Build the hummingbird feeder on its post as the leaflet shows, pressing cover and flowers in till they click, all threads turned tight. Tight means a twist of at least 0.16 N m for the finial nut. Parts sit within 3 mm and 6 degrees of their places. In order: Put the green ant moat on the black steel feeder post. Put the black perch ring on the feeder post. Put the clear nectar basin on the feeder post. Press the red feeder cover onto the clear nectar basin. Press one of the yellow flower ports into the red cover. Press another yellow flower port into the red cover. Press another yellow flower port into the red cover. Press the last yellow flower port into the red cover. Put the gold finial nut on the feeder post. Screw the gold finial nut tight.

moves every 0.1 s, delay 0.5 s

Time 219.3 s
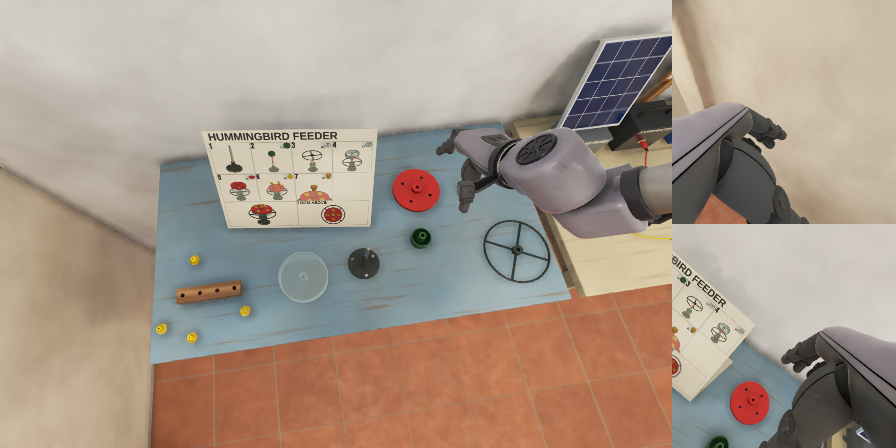C570 R552628318500600500485500599096t515488623i526605624m505606625r484606622l460602603e603518267 L339604290452577542549483586096t515512623i526395624m505394625r484394622l460398603e386518228

hold
Rm500498500
Rm500481499r501490501l500498501
Rm500456485r504458494l505476507
Rm500444462r505437467l511447495
Ri500499500m500457456r504448447l512439467
Rm500481468r501476456l507460453
Rr500495478l502488465
Ri500501500m500499494r500499493l499501484
Rm500500495r500500495l500501494
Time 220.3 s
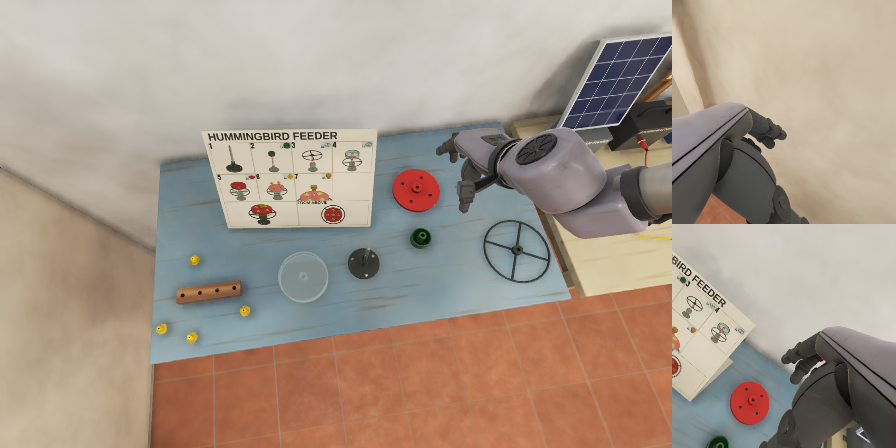C570 R552628318500600500485500599086t515488623i526605624m505574618r486579621l463588609e603518267 L339604290452577542549483586096t515512623i526395624m505394625r484394622l460398603e386518228

Rl500500496 Lm500502500
Lm500519499r501511501l501502501
Lm500544485r504542494l505524507
Lm500556462r505563467l511553495
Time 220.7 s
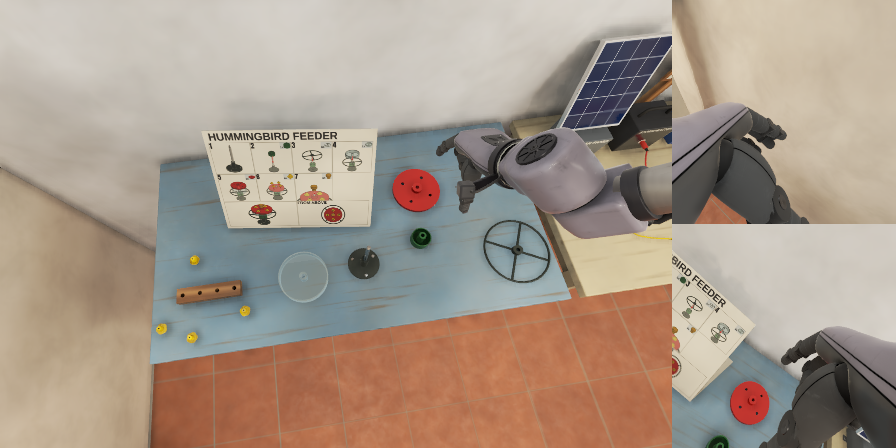C570 R552628318500600500485500599071t515488623i526604625m505544579r489540571l473537564e603518267 L339604290452577542549483586096t515512623i526395624m505394625r484394622l460398603e386518228

Li500501500m500542456r504552447l512561467
Lm500519468r501524456l508540453
Lr500505478l502512465
Li500499500m500502493r500501493l499498484
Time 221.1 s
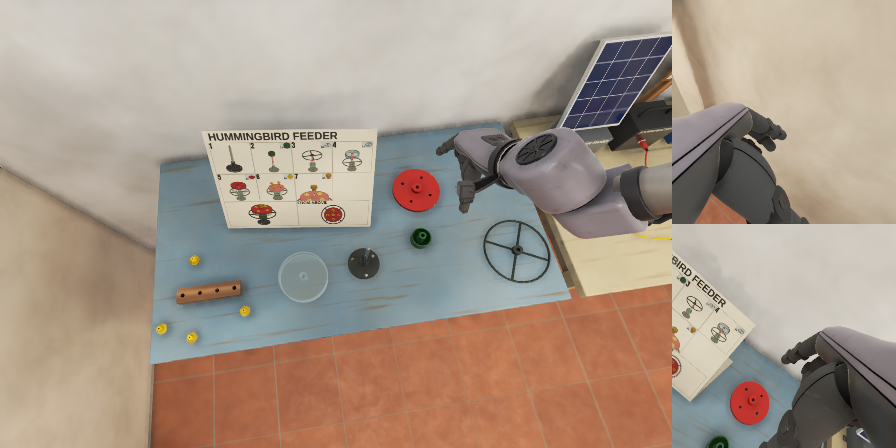C570 R552628318500600500485500599072t515488623i526605625m505544574r489540567l473537560e603518267 L339604290452577542549483586092t515512623i526395624m505415623r485409623l462404606e386518228

Li500501501m500500495r500500495l500499494
L503504499501496498500t500497501i499508501l500500496
L509510498503489494500t500493501i499512501
L513514498505485492500t500490501i499512500
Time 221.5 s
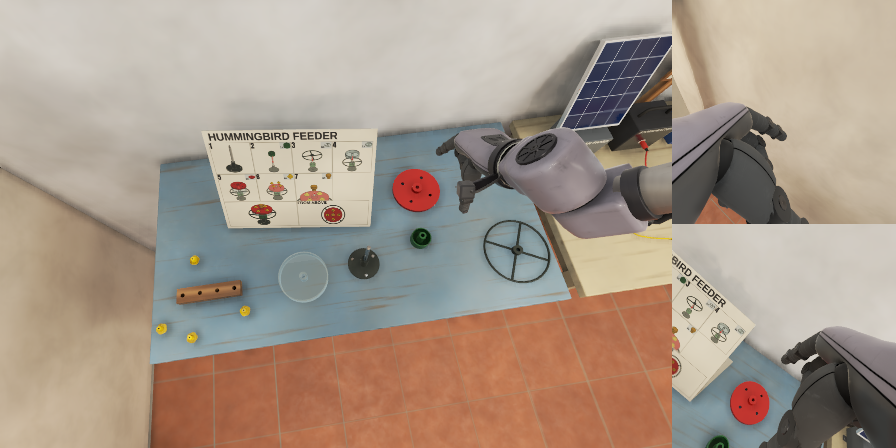C570 R552628318500600500485500599072t515488623i526605625m505544574r489540567l473537560e603518267 L339604290452577542549483586071t515512623i526396625m505456579r489460571l473464566e386518228

L513514498505484491500t500489501i499511500
L514514498505484491500t500490500i499510500
L515513500504484492500t500489500i499511500
L516513501504483492500t500489500i499511500
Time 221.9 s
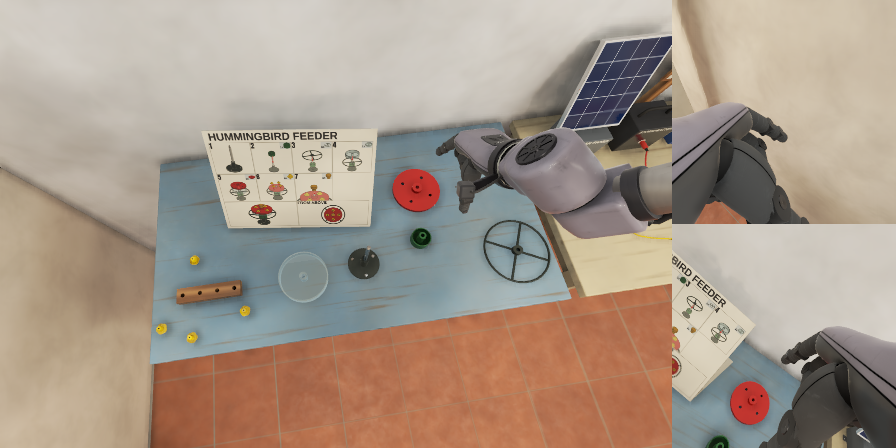C570 R552628318500600500485500599072t515488623i526605625m505544574r489540567l473537560e603518267 L340605289452578541545481587067t515511623i525401626m505456574r489460567l473462560e386518229

L516513501504483491500t500489500i499511500
L516513501504484491500t500489500i500505500
L516512502504485491500t500491500i500505500
L518512503504484491500t500492500i500504500
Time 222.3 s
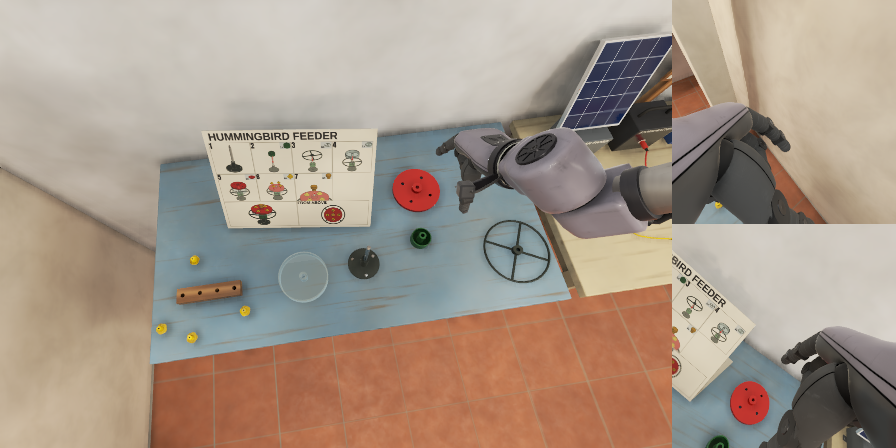C570 R552628318500600500485500599072t515488623i526605625m505544574r489540567l473537560e603518267 L347612288453581534516469594045t515496625i524417626m505456574r489460566l473463560e386521234

L518512503504484491500t500498500i499508499r500500499
L517512504505485491500t501481495i498523493m500500497r500500497l500500498
L517512504505484491500t500499500i500499500m500501500r500500499l500499500
L518511504504484490500t500501500m500500501r500500501l500500501
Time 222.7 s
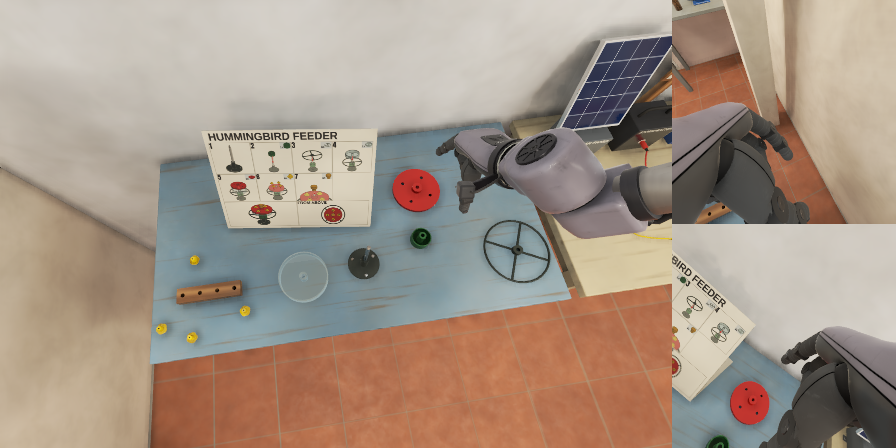C570 R552628318500600500485500599072t515488623i526605625m505544574r489540567l473537560e603518267 L354618289456585528488464592027t515483625i523426626m505456574r489460566l473463560e386524237

L517510505504485490500t499507502l500500501
L517510505504485490500
L516510505504485490500i500499500
L515510505504485490500
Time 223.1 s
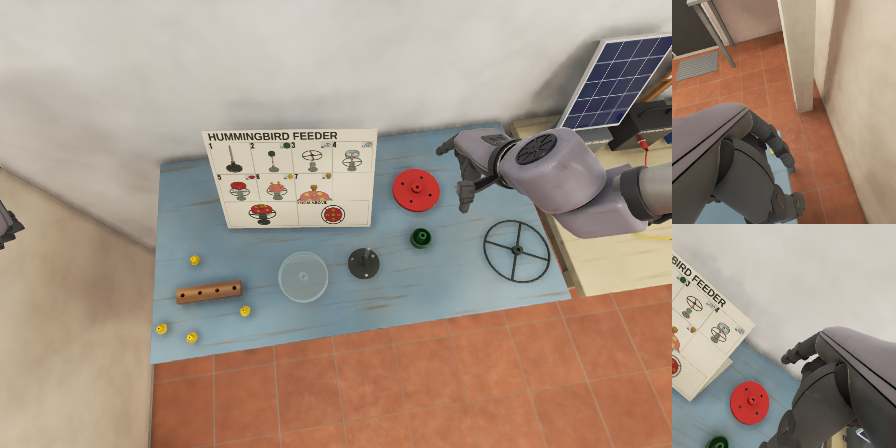C570 R552628318500600500485500599072t515488623i526605625m505544574r489540567l473537560e603518267 L361622290460589524464461585009t516472623i522442622m505456573r489460565l473463559e386526238

L514508505504485490500
L514508505505484490500
L514508505505484490500
L512508505505485490500
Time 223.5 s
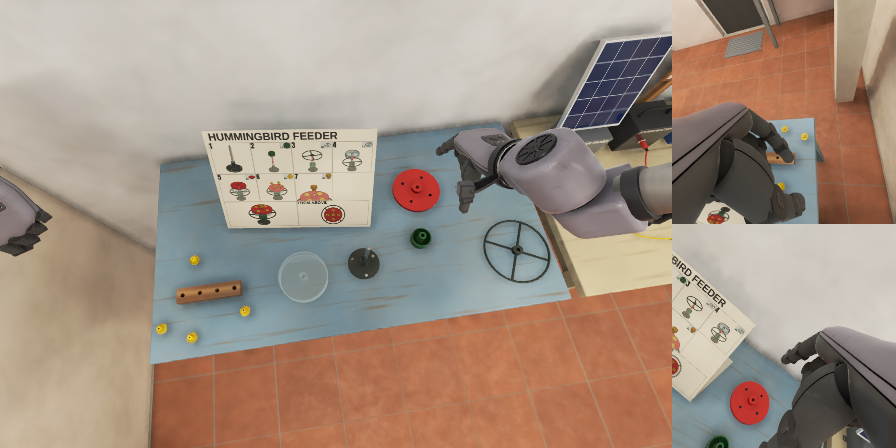C570 R552628318500600500485500599072t515488623i526605625m505544574r489540567l473537560e603518267 L369627292468593520440464571020t515478624i523429625m505456575r489460566l473462560e385530239

L511507504504485490500
L509506504504485491500
L509505504505484491500
L508505504505484490500
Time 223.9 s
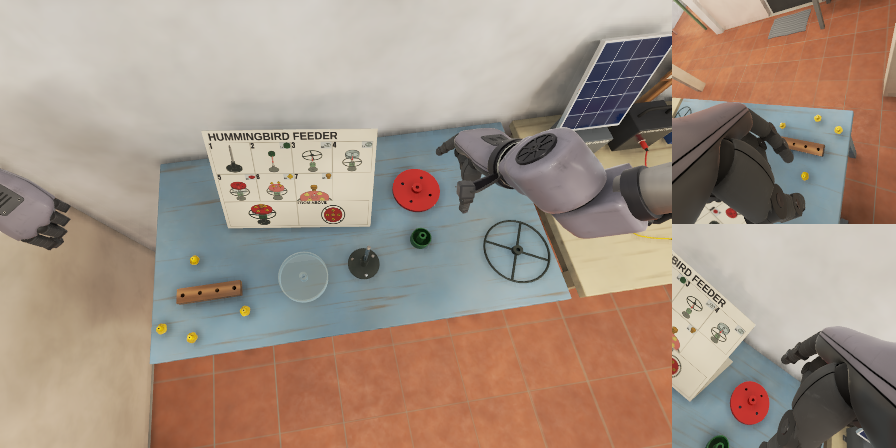C570 R552628318500600500485500599072t515488623i526605625m505544574r489540567l473537560e603518267 L376631295477595520420470552020t515478624i523429625m505456575r489460566l473462560e382533238

L506504503505484490500
L505504503505484491500
L505504503505484492500
L504504502505484492500
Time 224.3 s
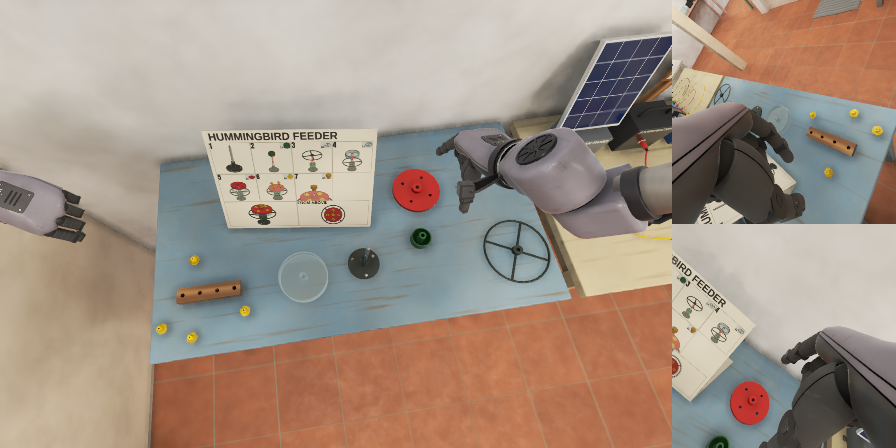C570 R552628318500600500485500599072t515488623i526605625m505544574r489540567l473537560e603518267 L381634297486597521407480530020t515478624i523429625m505456575r489460566l473462560e379536235

L503503501504484492500
L502503501504484492500
L501503501504484492500
L501503500504483492500
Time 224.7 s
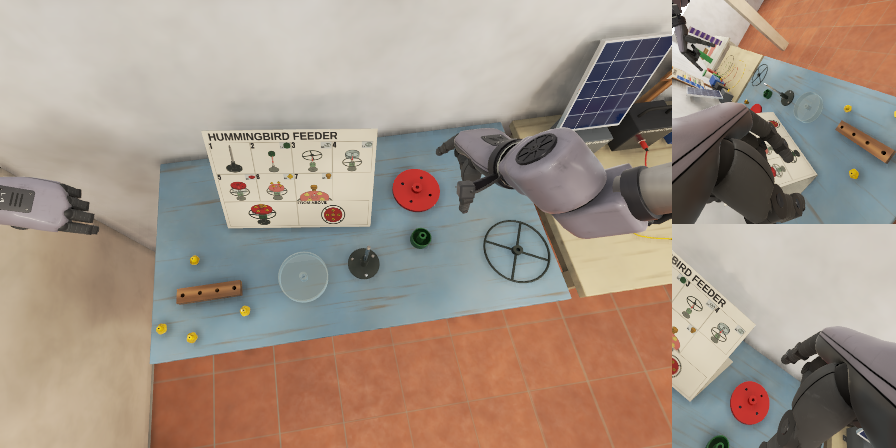C570 R552628318500600500485500599072t515488623i526605625m505544574r489540567l473537560e603518267 L384636298494596525400492505020t515478624i523429625m505456575r489460566l473462560e374539229

L501502500504483492500
L501502499504484492500
L501502498503483492500
L502502497502483493500
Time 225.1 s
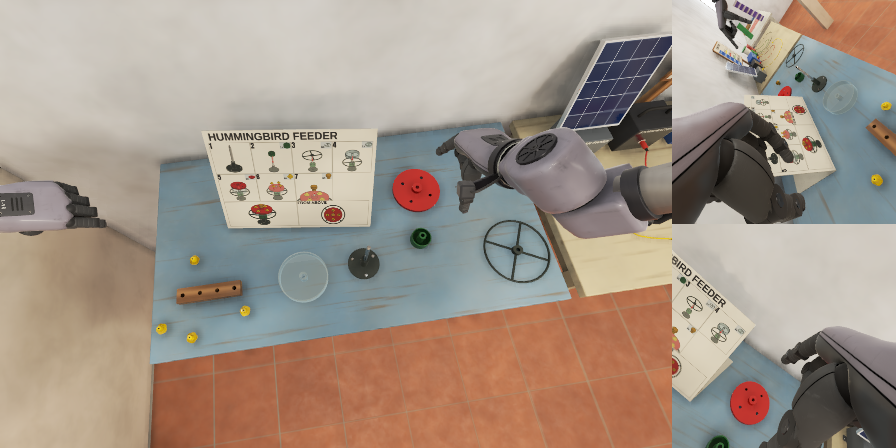C570 R552628318500600500485500599072t515488623i526605625m505544574r489540567l473537560e603518267 L385637299499595531403506477020t515478624i523429625m505456575r489460566l473462560e369544219

L502501498502483493500
L502502497502483492500
L502502497502483492500
L503501496501483493500
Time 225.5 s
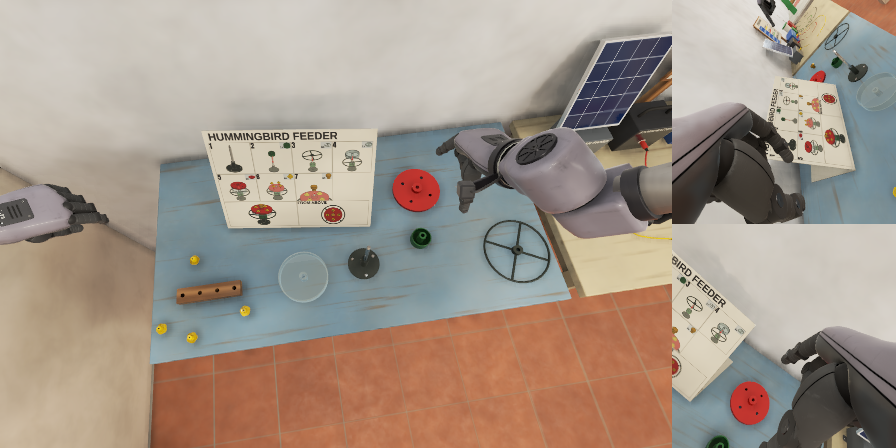C570 R552628318500600500485500599072t515488623i526605625m505544574r489540567l473537560e603518267 L386638299502594535411518457020t515478624i523429625m505456575r489460566l473462560e366548212

L504500496501483492500
L505500497500484492500
L506501497499484492500
L506500497499483491500
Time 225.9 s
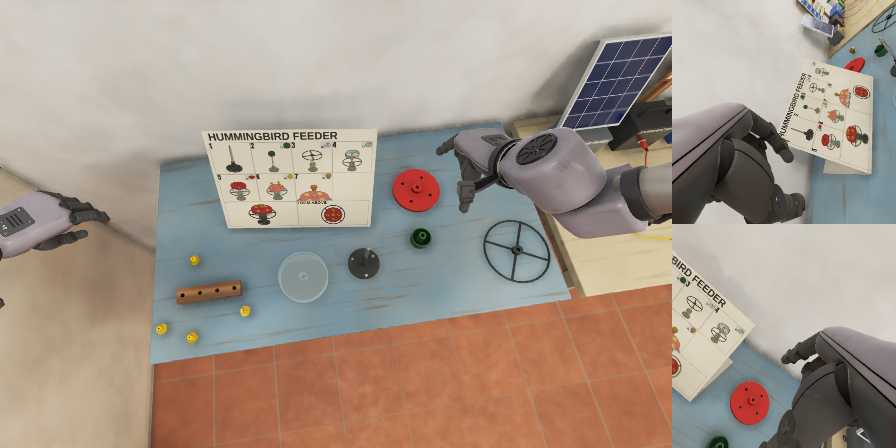C570 R552628318500600500485500599072t515488623i526605625m505544574r489540567l473537560e603518267 L387639298503593538428528436020t515478624i523429625m505456575r489460566l473462560e363555201

L508500497498484491500e508543477
L507500499497485491500e511548482
L508501501496485490500e515553485
L506503503495486489500e518555493
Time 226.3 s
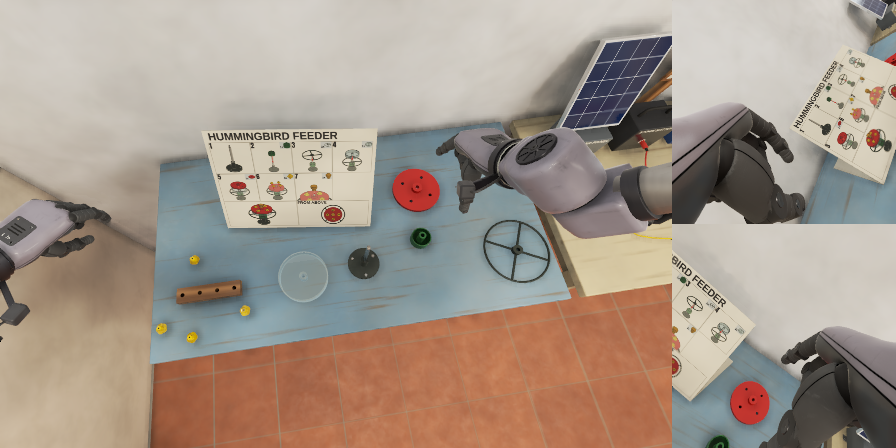C570 R552628318500600500485500599072t515488623i526605625m505544574r489540567l473537560e603518267 L389639297504592539450535421020t515478624i523429625m505456575r489460566l473462560e362567189

L505505505494487489500
L504508507493488488500
L503511509492489487500
L502513511490491487500
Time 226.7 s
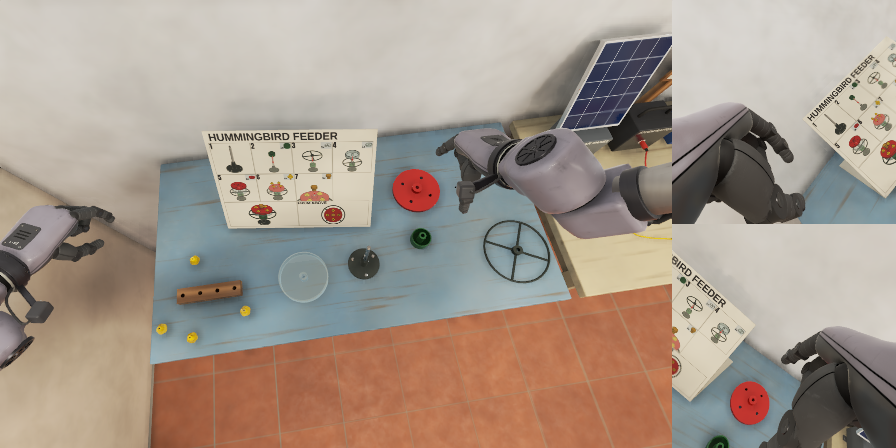C570 R552628318500600500485500599072t515488623i526605625m505544574r489540567l473537560e603518267 L392639296509593537477537410020t515478624i523429625m505456575r489460566l473462560e366585179

L503515513490493487500
L505516515490494486500
L507517516489495486500
L510517516489497486500
